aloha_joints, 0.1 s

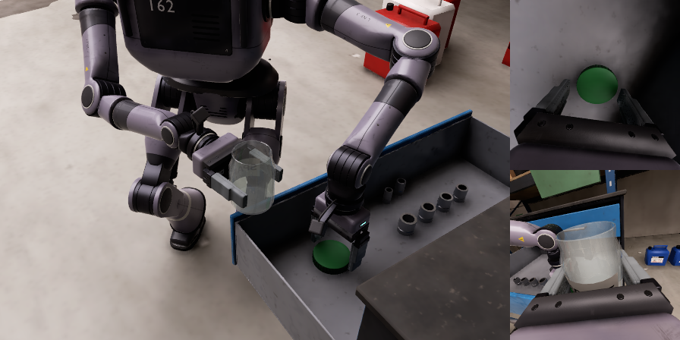R joints 44 -12 -59 70 -155 18 7, 508 253 212, 51 86 -8, 86 -51 0, 81. L joints 77 60 -98 84 -94 71 -11, 465 401 35, 0 0 -100, -59 -81 0, 88. Torso joints 196. Camera 1099 378 742, -75 -17 -64, -22 98 0
[1.348, 1.043, -1.710, 1.461, -1.648, 1.232, -0.196, 0.94, 0.776, -0.213, -1.029, 1.217, -2.700, 0.306, 0.121, 0.86, 0.196]

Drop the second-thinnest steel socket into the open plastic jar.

[1.385, 1.100, -1.679, 1.422, -1.558, 1.321, -0.482, 0.94, 0.776, -0.213, -1.028, 1.218, -2.700, 0.307, 0.121, 0.76, 0.196]
